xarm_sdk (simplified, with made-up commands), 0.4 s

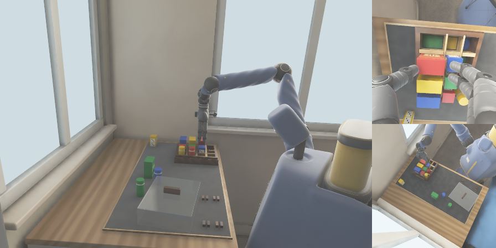R 661 -218 133, 0 1 -100, -58 82 1, 68, tips 0 -46 177, 15 45 178, -15 45 178. Base. Camera -147 1041 672, 57 -77 -30, -79 -61 4
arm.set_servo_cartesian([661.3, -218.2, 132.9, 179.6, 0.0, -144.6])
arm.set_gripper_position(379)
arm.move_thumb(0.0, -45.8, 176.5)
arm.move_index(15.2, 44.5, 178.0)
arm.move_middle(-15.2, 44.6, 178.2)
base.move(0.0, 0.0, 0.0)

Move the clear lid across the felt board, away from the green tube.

arm.set_servo_cartesian([654.8, -139.6, 151.6, 179.9, 0.1, -141.3])
arm.set_gripper_position(294)
arm.move_thumb(0.0, -38.3, 176.5)
arm.move_index(15.2, 36.3, 178.1)
arm.move_middle(-15.2, 36.4, 178.2)
